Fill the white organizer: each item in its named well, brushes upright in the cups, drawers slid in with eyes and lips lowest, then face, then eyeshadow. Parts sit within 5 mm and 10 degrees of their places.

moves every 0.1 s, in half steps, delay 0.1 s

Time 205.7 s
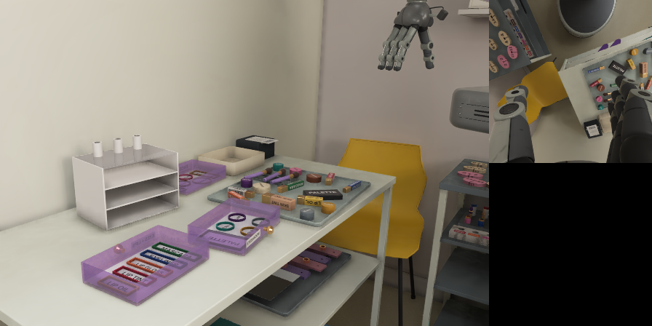C516 R629519602500600500414500449152t500408676i530590678m500590678r470590678e642408513

hold
B500500503
B500500512
B500500524
R498500498 B500500535
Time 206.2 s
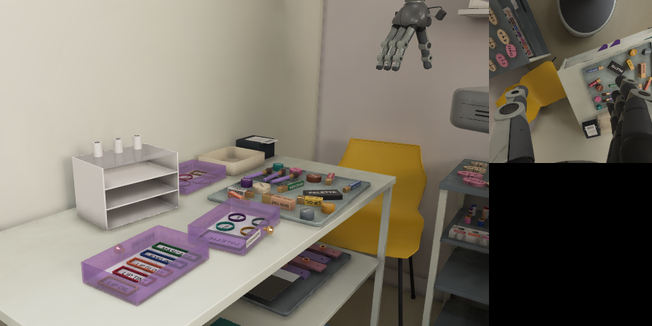C516 R623519600500600500417500445152t500408676i530590678m500590678r470590678e641408513

B500500546
R498500498 B500500555
B500500563
B500500569
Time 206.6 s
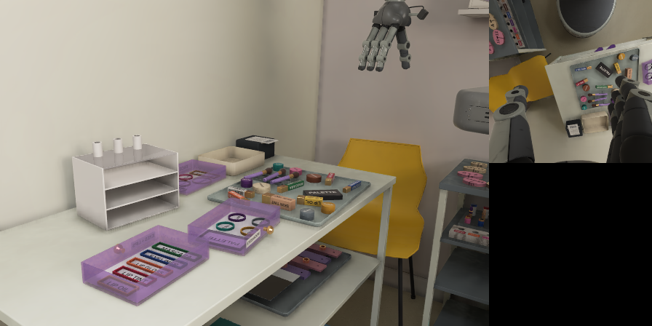C516 R604519592500600500426500433152t500408676i530590678m500590678r470590678e635408508

B500500573
B500500575
B500500577
B500500576
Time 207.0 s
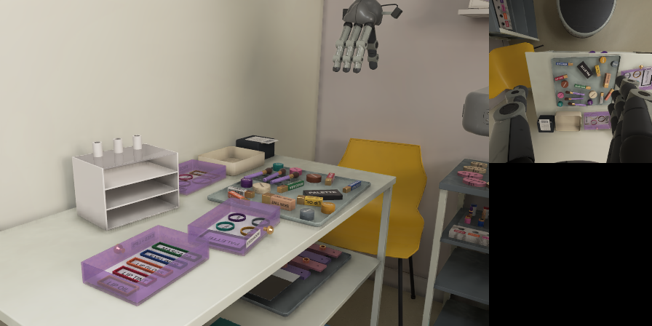C516 R579519575500600500443500418152t500408676i530590678m500590678r470590678e628408500

B500500573
B500500568
B500500562
B500500555
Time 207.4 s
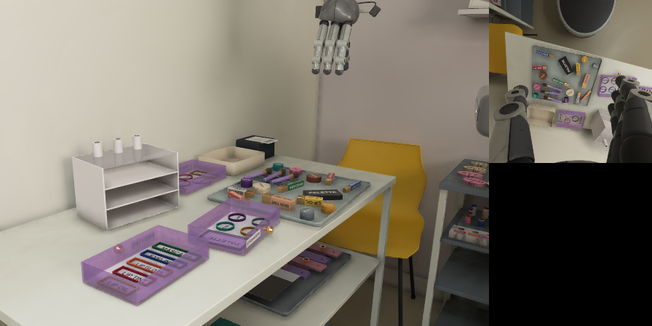C516 R560519555500600500461500408152t500408676i530590678m500590678r470590678e624408492

B500500545
B500500534
B500500523
R500500502 B500500512
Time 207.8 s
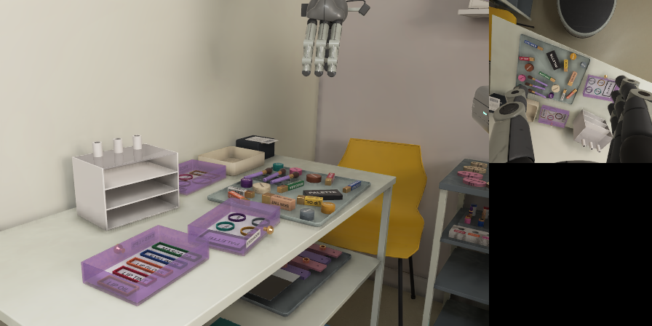C516 R551519542500600500472500404152t500408676i530590678m500590678r470590678e622408487

R501500504 B505500501
B517500491
B532499482
B545499475
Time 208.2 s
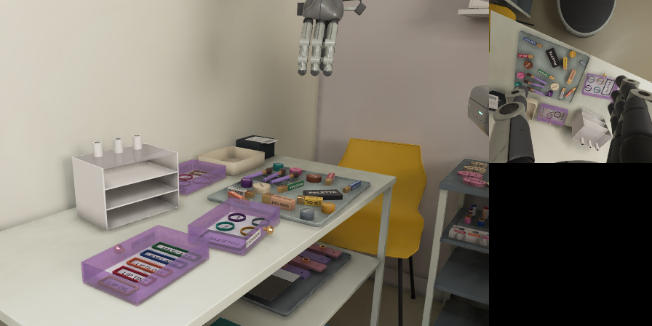C516 R547519547500600500470500405152t500408676i530590678m500590678r470590678e616408490

R496502503 B552499472
B554499471
B549499473
B539499479
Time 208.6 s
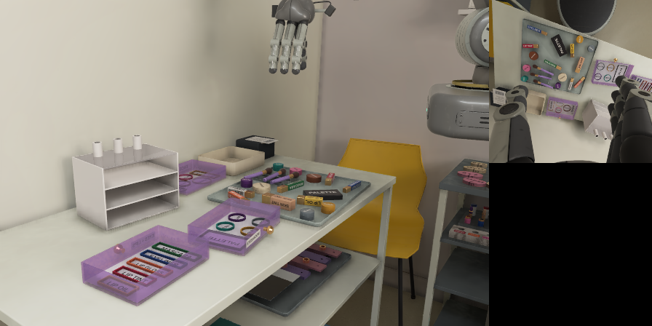C516 R531519564500600500462500407152t500408676i530590678m500590678r470590678e596408501

B525499486
B510500495
hold
hold
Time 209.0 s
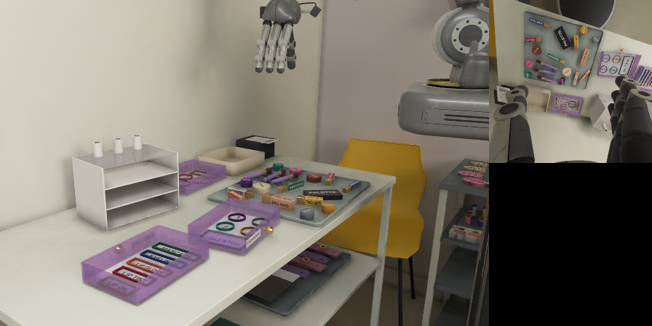C516 R528519569500600500460500408152t500408676i530590678m500590678r470590678e590408505

hold
R496502501
hold
hold
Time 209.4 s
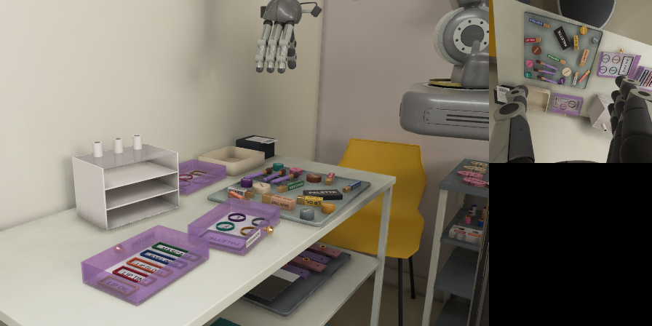C516 R527519569500600500460500408152t500408676i530590678m500590678r470590678e590408505

hold
hold
R500502500
R500510500e500510500
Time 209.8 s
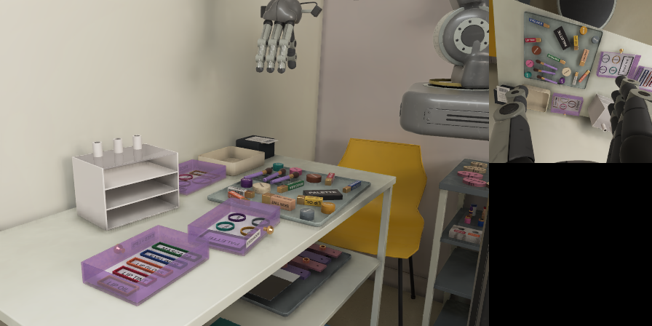C516 R527519569500600500460500408152t500408676i530590678m500590678r470590678e590408505

R500524500e500526500
R500540500e500538500
R500550500e496542501
R500548500e496542501
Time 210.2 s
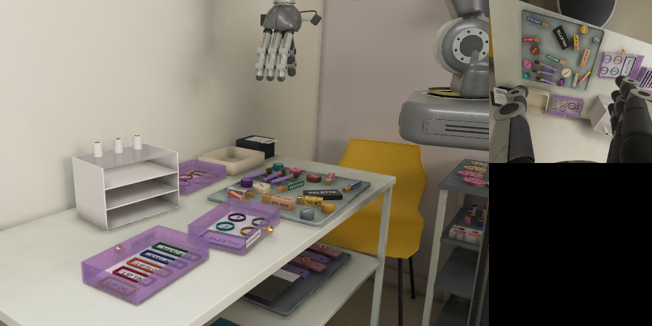C516 R527528569500600500460500408152t500408676i530590678m500590678r470590678e589415505

R500542500e500540500
R500540500e500540500
R502538500e502540500
R500540500e502540500
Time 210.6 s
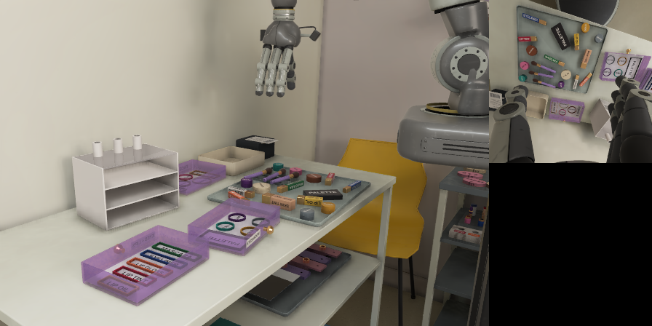C516 R528537569500600500460500408152t500408676i530590678m500590678r470590678e589424505

R500536500e502540500
R500522500e506534497
hold
R500500500
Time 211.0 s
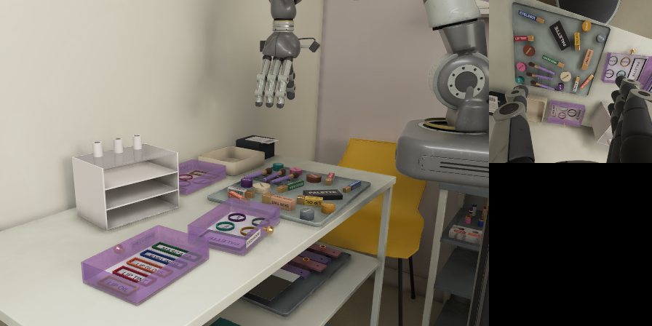C516 R528542569500600500460500408152t500408676i530590678m500590678r470590678e590431505

hold
hold
hold
R495512497500502500500t500506500i500494500m500494500r500494500
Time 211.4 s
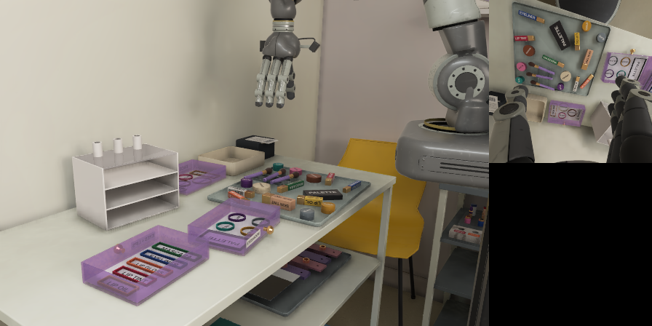C516 R527542569500600500460500408152t500408676i530590678m500590678r470590678e590431505

R487524496498504500500t500512500i500488500m500488500r500488500
R483530495498506500500i500489500m500489500r500489500
R485528494498506500500t500509499i500490499m500490499r500490499
R487526494500506500500t500508499i500490499m500490499r500490499
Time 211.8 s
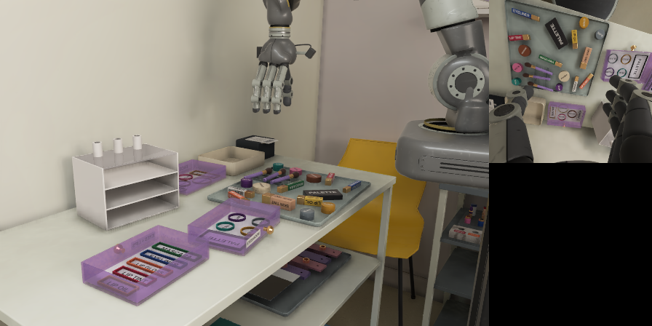C516 R524548568500600499456499410134t500420676i530577678m500577678r470577678e586432506

R487528496500508500500t500507500i500489500m500489500r500489500
R485528494498508498500t500507500i500488500m500488500r500488500
R485528494498508498500t500507500i500488500m500488500r500488500
R485526494498508500500t500507500i500488500m500488500r500488500
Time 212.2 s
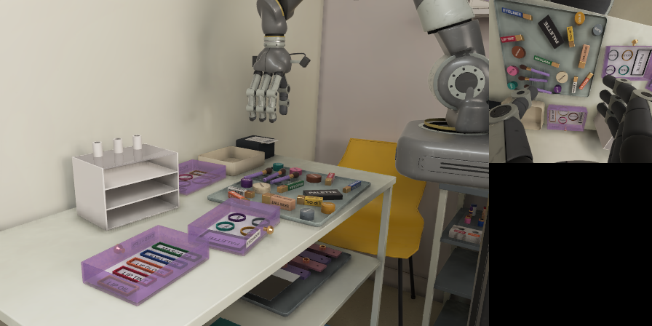C516 R521555566501600497450498413108t500429676i530561678m500561678r470561678e580435507

R485526494498508500500t500508499i500488500m500488500r500488500
R485526496498508500500t500509499i500488500m500488500r500488500
R485528496498508500500t500510500i500488500m500488500r500488500
R485528494498510500500t500510500i500488500m500488500r500488500
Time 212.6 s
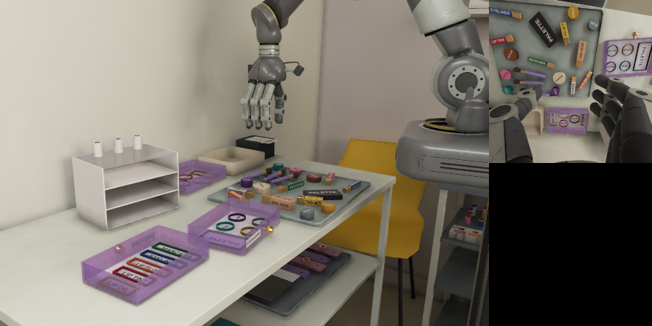C516 R518560566501600496445497416088t500437676i530548678m500548678r470548678e575437509

R485528494498510500500t500511500i500488500m500488500r500488500
R487528494498510500500t500511500i500488500m500488500r500488500
R487528494498510500500t500511500i500488500m500488500r500488500
R485526496498510498500t500512500i500488500m500488500r500488500
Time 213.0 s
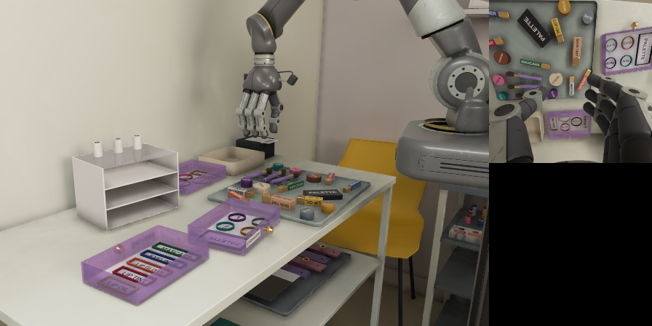C516 R514567564501600494438496421059t500450676i530533678m500533678r470533678e570440510

R485526494498508498500t500512500i500489500m500489500r500489500
R485528494498508500500t500512500i500495500m500495500r500495500
R487528494498510500500t500512500i500496500m500496500r500496500
R485526494498510498500t500512500
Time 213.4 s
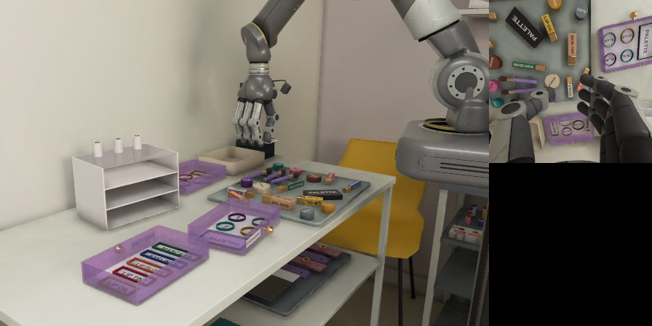C516 R511572563501600492433495426040t500462676i530525678m500525678r470525678e565444511

R485528494498510498500t500512500
R485528494498510500500t500507498i500496499m500496499r500496499
R487528496498510500500t500503500i500499500m500499500r500499500
R487526496498510500500t500506498i500497499m500497499r500497499e476520500
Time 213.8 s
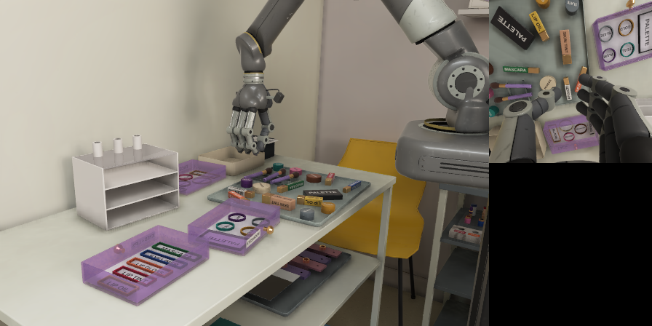C516 R508578562502600490428495431026t500472675i530522678m500522678r470522678e560447513

R485528494498510498500t500514496i500494498m500494498r500494498
R485526494498508498500t500502500i500500499m500500499r500500499
R485528496498508498500t500498502i500503501m500503501r500503501
R487528496498508500500
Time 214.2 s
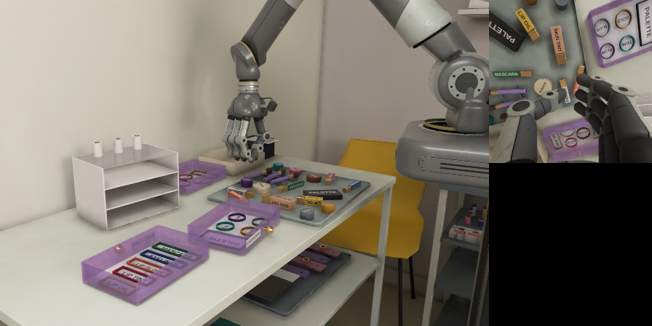C516 R504585561503599488423494437022t500477675i530522677m500522677r470522677e554452513

R487528494498508500500
R485526494500508498500
R485528494500508498500t500499500
R487528494498508500500
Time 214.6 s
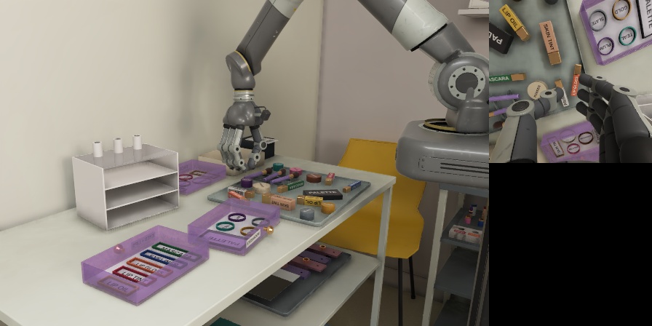C516 R502591560503599487419495441025t500475676i530523678m500523678r470523678e550457514

R487528496498508500500
R487528496498508500500
R487528496500506500500
R489526496500504500500
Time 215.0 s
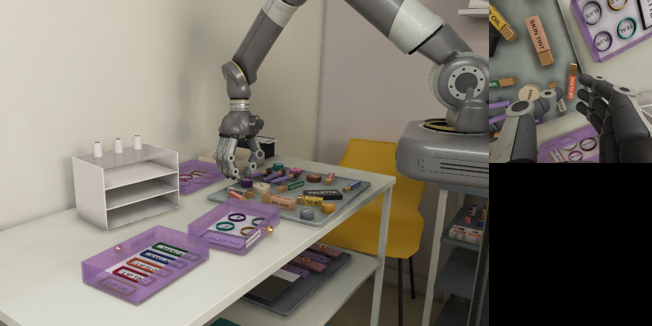C516 R499597559503599486416495446025t500474676i530523678m500523678r470523678e546461516

R491524495498504498500
R496516499
R500508500500502500500
R500500500
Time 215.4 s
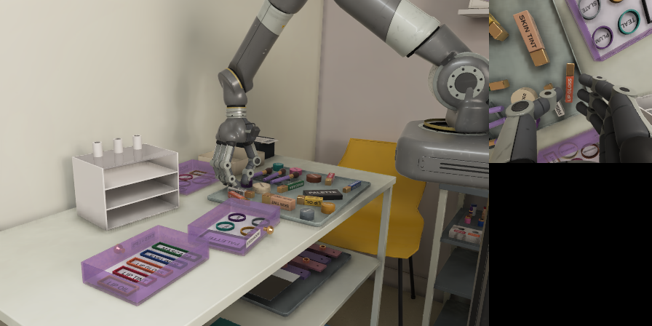C516 R498601558503599485415495448025t500474676i530523678m500523678r470523678e544464516

hold
hold
R500500500
hold
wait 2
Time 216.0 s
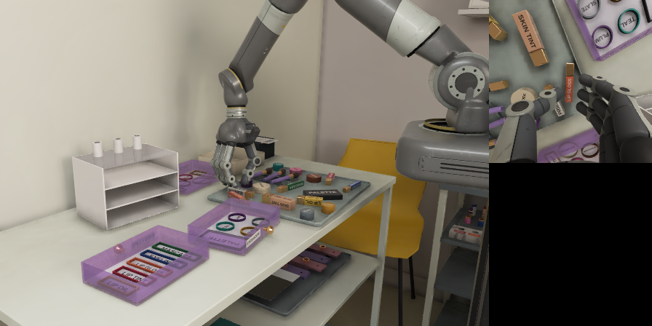C516 R497600558503599485415495448025t500474676i530523678m500523678r470523678e544464516

R500524502
R501548504
R501550504e481530507
R500536502t500505500i500496500m500496500r500496500
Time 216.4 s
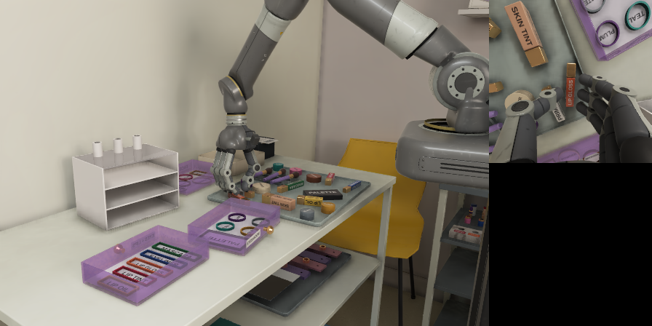C516 R497608559503599485415495448025t500474676i530523678m500523678r470523678e541469518

R502520500i500495500m500495500r500495500
R500508500t500505500i500495500m500495500r500495500
Rt500505500i500495500m500495500r500495500
Rt500505500i500495500m500495500r500495500
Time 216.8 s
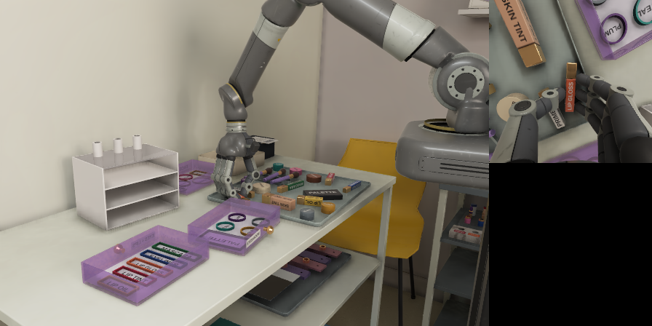C516 R497611559503599485415495448015t500479676i530518678m500518678r470518678e540470519

Rt500500499i500495500m500499500r500495500
Rt500503498i500499499m500499499r500499499
R502498500t500507497i500498498m500498498r500498498
R502476498500498500500t500510496m500496498
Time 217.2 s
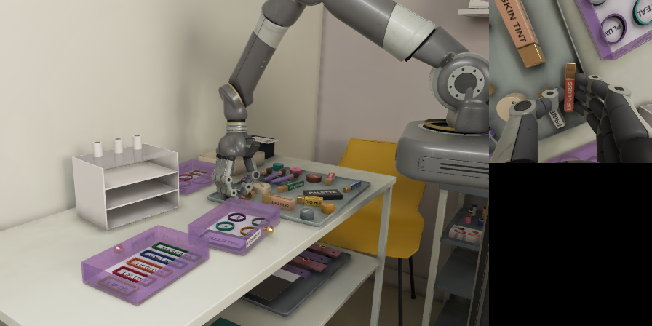C516 R498610559503599485415495448014t500480676i530517678m500517678r470517678e541470519

R496452490t500509497i500497499r500497499
R484440466500496500500
R473444438502492500500i500496499
R460458407502488500500t500507498r500496499
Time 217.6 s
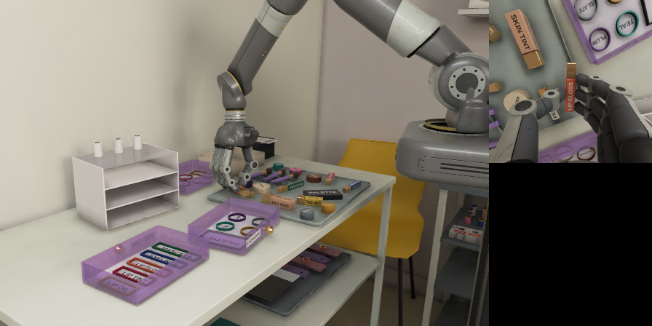C516 R494599551503599486417494445014t500481675i530517678m500518678r470518678e544462512

R454472392500486500500e499484433
R450486385500486500500
R450494383502486502500
R450496383502484502500
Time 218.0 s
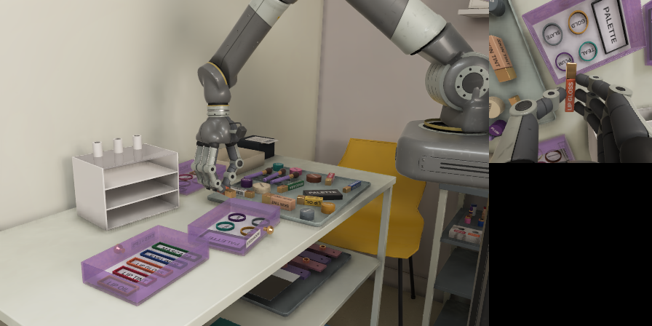C516 R484595527504599488423495436014t500480676i530517678m500518678r470517678e544460498

R452496384500484502500
R452498384500484500500e490514443
R450498385500482502500e490518439
R450498383500482502500
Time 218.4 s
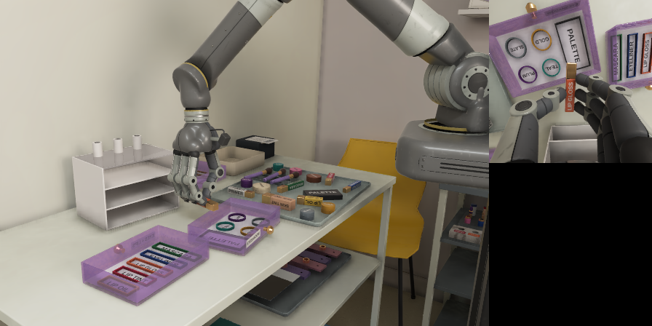C516 R472595501504599489432495427014t500480676i530517678m500518678r470517678e542463485

R450498385500484502500
R450498385500486502500
R452500384500486502500
R453502388500488502500e487538449
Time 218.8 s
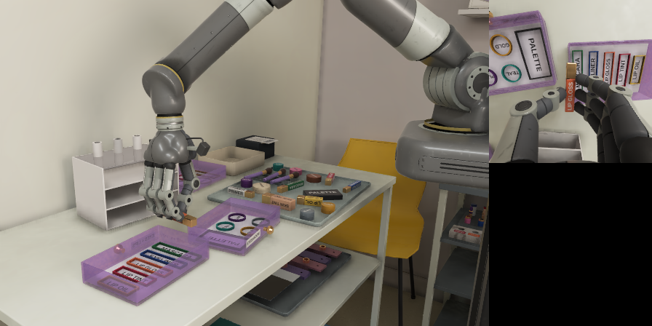C516 R460594473505599491442495418014t500480676i530517678m500518678r470517678e539469474

R457506400500490502500e486542452
R469514422498492502500e488538465
R480516451498494502500e490530479
R490512475e492518491
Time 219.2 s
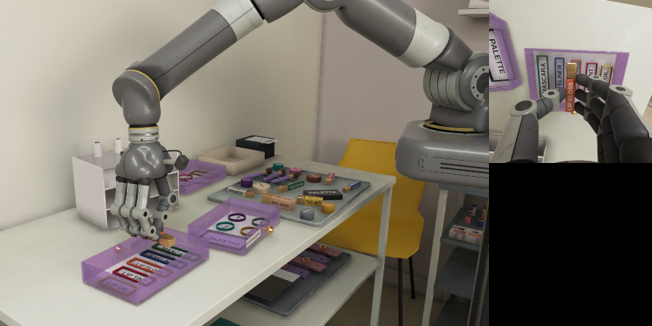C516 R453597458505599491447495415014t500480676i530517678m500518678r470517678e536478466

R494504491
hold
hold
R500500500
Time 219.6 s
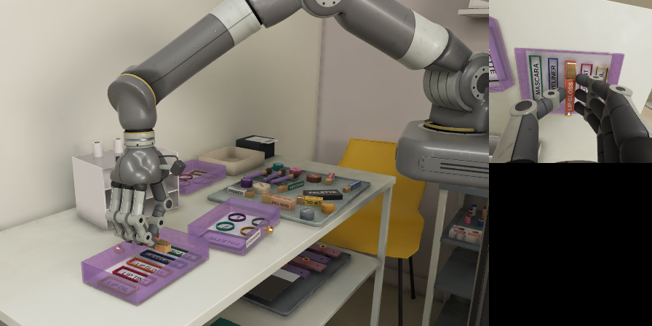C516 R453598457504599491447494415014t500480676i530517678m500518678r470517678e535479466

hold
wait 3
R498514500507500503500
R496530501511502506500
R498538498
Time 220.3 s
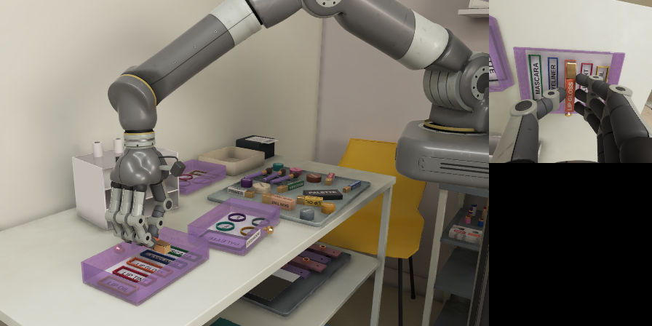C516 R452601457502600495447497416014t500480676i530517678m500518678r470517678e535481463

R498538500502500502500
R498534502
R500524500
R504512499
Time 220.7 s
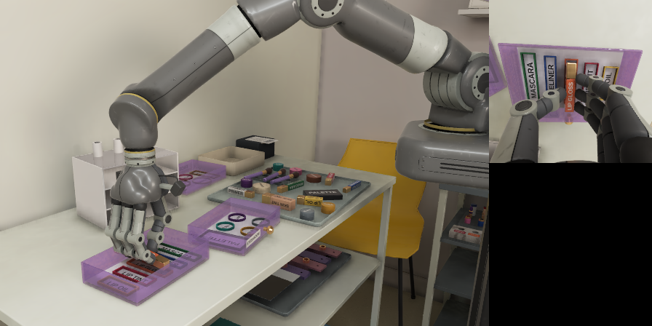C516 R452608457502600496447497415014t500480676i530517678m500518678r470517678e533485463

R504504499t500505498i500497499m500497499r500497499
Rt500502500i500499500m500499500r500499500
Rt500499500i500501500m500501500r500501500
Rt500498500i500502500m500502500r500502500
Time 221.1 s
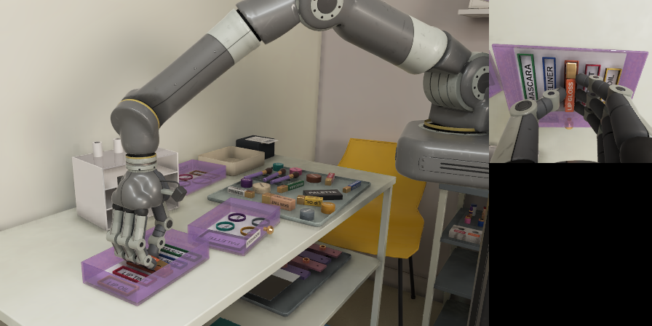C516 R453609457502600496447497415015t500479676i530518678m500518678r470518678e534485462

Rt500497500i500503500m500503500r500503500
hold
Ri500503500r500502500
Rm500501500
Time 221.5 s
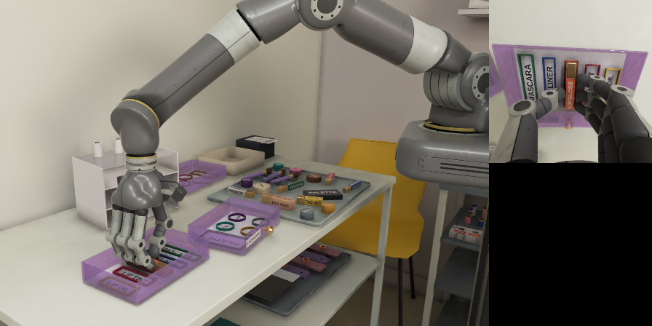C516 R453609457502600496447497415020t500477676i530520678m500521678r470520678e534485462

R502500500r500501500
hold
R500500500
hold
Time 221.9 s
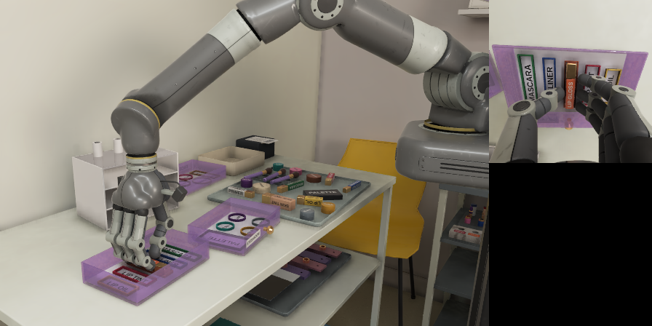C516 R453609457502600496447497415021t500477676i530522678m500521678r470521678e534485462

hold
R500476500
R500454500
R500446500
R502456502
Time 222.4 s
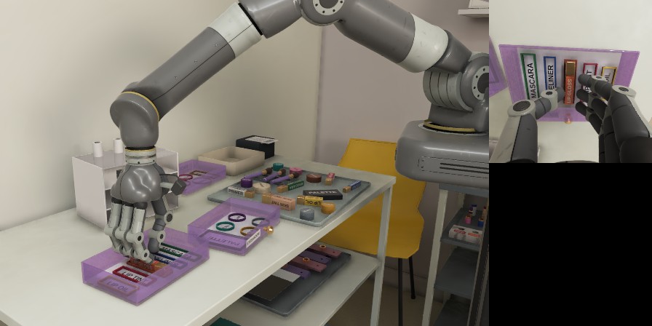C516 R453601457501600496447497415021t500477676i530522678m500521678r470522678e536480463

R500476502
R500492500
hold
hold
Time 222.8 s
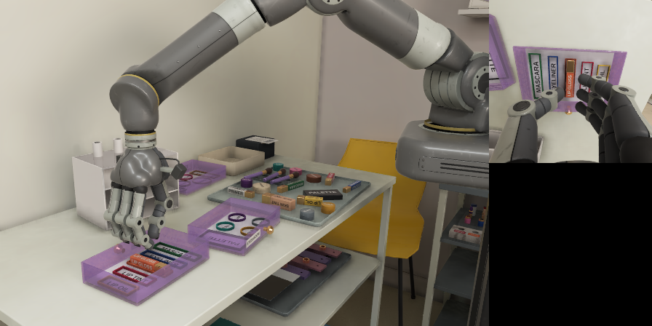C516 R453598457501600496447497415021t500477676i530522678m500521678r470522678e537478463

Rt500499500i500501500m500501500r500501500
Rt500490503i500514504m500510503r500515504
Rt500467507i500547505m500532506r500547505
Rt500445504i500577493m500554503r500577493
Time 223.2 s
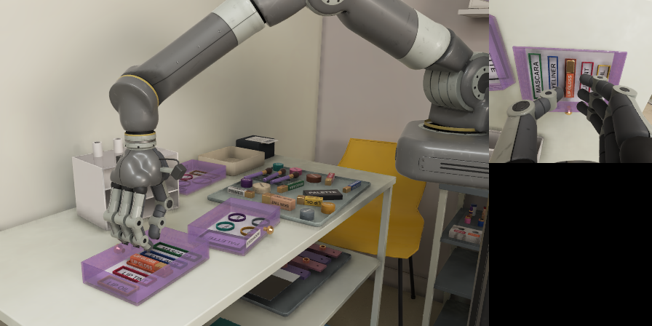C516 R453598457502600496447497415058t500460681i530550684m500541683r470550684e537478463

Rt500445498i500583477m500554497r500583477
Rt500456493i500558475m500540494r500558475
Rt500476494i500529482r500530482
Rt500488496i500512491r500511492
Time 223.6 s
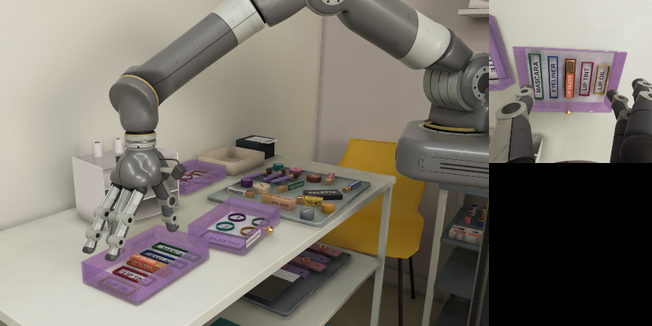C516 R453598457502600496447497415152t500410677i530621660m500589679r470622659e537478463

Rr500505496
R500494500500502500500t500503499m500497500
R500472502500510500500t500511499m500488499
R503446508500518498500
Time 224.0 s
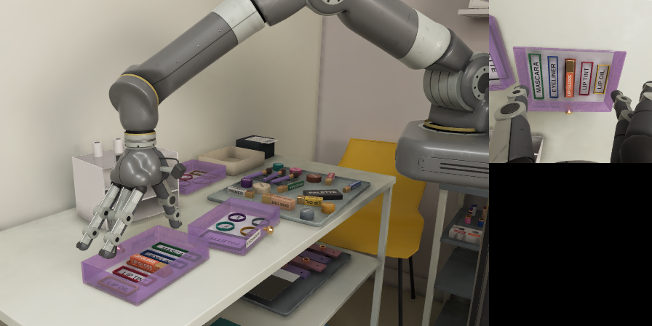C516 R453596457501600496444497417149t500413677i530625657m500585679r470625657e537477463

R512422524500530498500t500509499m500491499e526456500
R520410545500540498500t500508499m500489499
R530418568500548498500t500507499m500488500
R538438593499554496500t500507500m500488500
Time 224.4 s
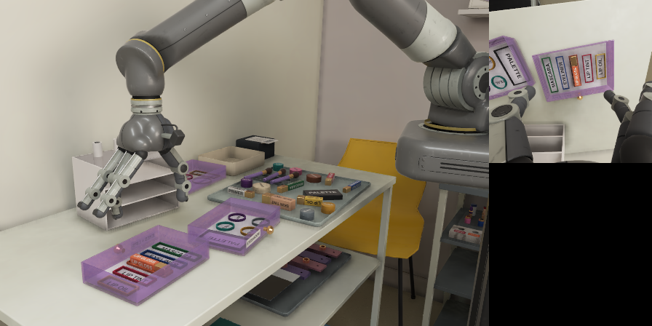C516 R457578466501600495423497437123t500424676i530625657m500570678r470625657e545465465

R544462606499558496500t500507500m500487500
R547478612499562496500t500507500m500488500e524466524
R549490613499564494500t500508500m500488500e516476522
R547498612499566494500t500509499m500488500e508482525
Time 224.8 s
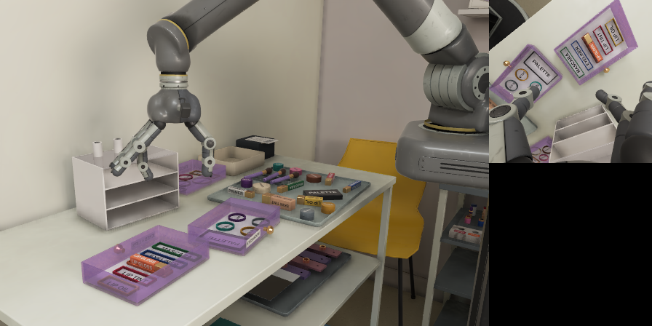C516 R469572493501600493401500485098t500432676i530625657m500554678r470625657e551456471

R545500610499566494500t500509500m500488500e504488524
R546500608499566494500t500509500m500488500e502492522
R546500604499566494500t500510500m500488500e498496523
R544500602499566494500t500510500m500489500e494500523
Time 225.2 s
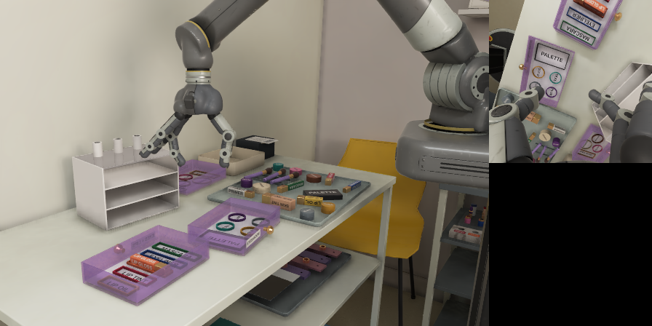C516 R479572516501600491407504536074t500443676i530625657m500540678r470625657e551454476

R541500601499566494500t500510500m500495500e492504524
R543500598499566494500t500511500m500496500e488508524
R543500598499566494500t500512500
R541500599499566492500t500512500
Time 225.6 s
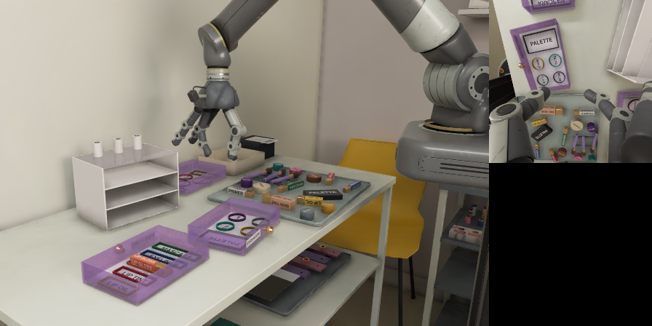C516 R488572538500599490437508577057t500455676i530625657m500535678r470625657e549455482

R541500599499566492500t500503500
R541500597499566494500t500502499i500498502m500493499r500499501
R543498596499566494500t500503500i500499500m500499500r500500499e475524533
R543498596499566492500t500505500
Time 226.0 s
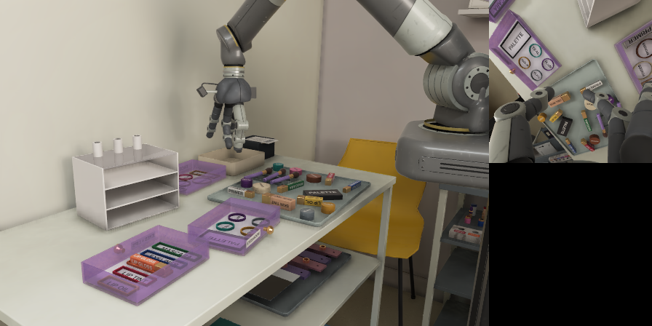C516 R497572557500599488477511597049t500458676i530624658m500531678r470624658e544460490

R541500597499564492500i500501499r500501499
R541500599499564492500t500501500i500503497m500499500
R544500602499566492500t500503499i500503497m500494499r500502498
R544500602499566492500t500502500i500505496m500501500r500504496e476544561
